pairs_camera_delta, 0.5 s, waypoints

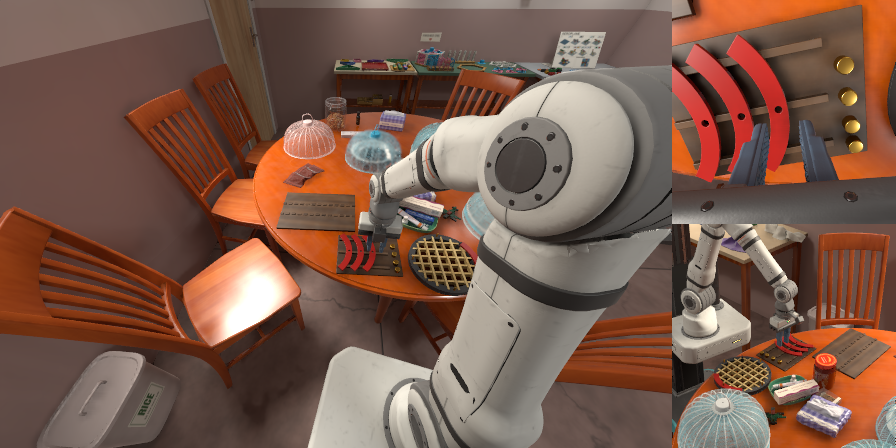R 119 70 674, 1 69 73, 99 11 -12, 26. Camera 597, 0 -68 -73

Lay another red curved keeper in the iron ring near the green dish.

position x=-4 y=+7 z=+9 rotation rx=+0.0 ry=-0.3 rz=+0.3
